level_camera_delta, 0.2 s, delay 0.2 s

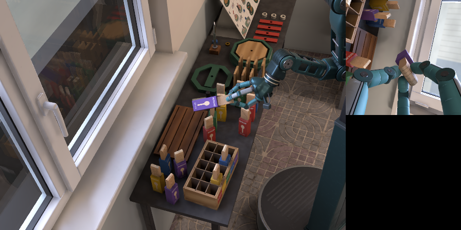R 113 1215 1188, -94 34 -8, -34 -85 40, 14, tips 0 -12 150, 19 11 153, -10 6 150. Base. Camera 1527, -7 73 68, 100 9 0

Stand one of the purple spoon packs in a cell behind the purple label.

R498500476452533464486t500506497i483490491m510495494 B500500500
